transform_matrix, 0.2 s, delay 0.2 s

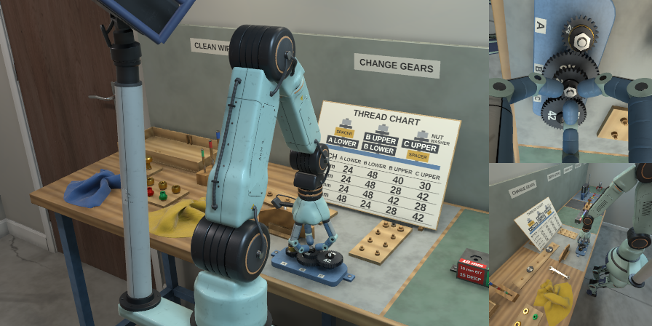R 317 25 54, 0 0 -100, 95 -33 0, 18, tips 0 -17 132, 15 9 132, -15 9 132. Base. Camera -774 -639 863, 72 56 -40, 59 -80 -7
matrix: 0.325 0.946 -0.002 0.317 0.946 -0.325 0.002 0.025 0.001 -0.002 -1.000 0.054; gripper: 0.018; thumb: 0.000 -0.017 0.132; index: 0.015 0.009 0.132; middle: -0.015 0.009 0.132
base: 0.000 0.000 0.000

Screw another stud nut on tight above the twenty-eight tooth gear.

matrix: -0.507 0.862 -0.002 0.318 0.862 0.507 -0.002 0.025 0.000 -0.003 -1.000 0.054; middle: -0.014 0.009 0.132
